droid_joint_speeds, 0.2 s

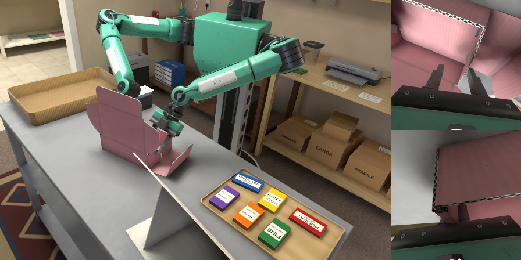R joints 103 33 -125 95 -118 49 -100, 718 -191 845, 55 -2 -83, 2 100 -1, 9. L joints 107 17 -124 89 79 -39 85, 719 16 894, 50 -25 -83, 2 96 -28, 51. Torso joints 561. Base. Camera 1412 532 1528, -75 -38 -55, -49 87 6

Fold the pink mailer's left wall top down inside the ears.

[-0.02, -0.01, 0.00, -0.01, -0.01, -0.01, 0.01, 1.00, -0.03, 0.19, -0.16, 0.19, -0.72, -0.43, -0.35, 0.50, 0.009, 0.000, 0.000, 0.00]
